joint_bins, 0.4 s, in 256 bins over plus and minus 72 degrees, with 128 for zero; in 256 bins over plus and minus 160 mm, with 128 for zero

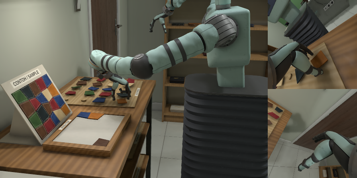R joints 32 142 -25 140 102 -51 90, 361 -377 274, 0 0 -100, 91 -42 0, 81, tips 13 -10 103, 18 89 104, 3 90 105. L joints 64 34 -54 71 146 -130 -65, 457 135 33, 0 0 -100, 93 36 0, 35, tips 12 -6 105, 12 -70 105, 5 -37 62. Torso joints 250. Base. Camera 146 1393 486, 19 -93 -30, -98 -20 0

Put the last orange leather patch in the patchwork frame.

128 128 128 128 128 128 128 255 128 128 128 128 128 128 128 128 128 127 128 128 127 126 128 126 90 128 126 128 128 133 128 128 128 128 128 128 128 128
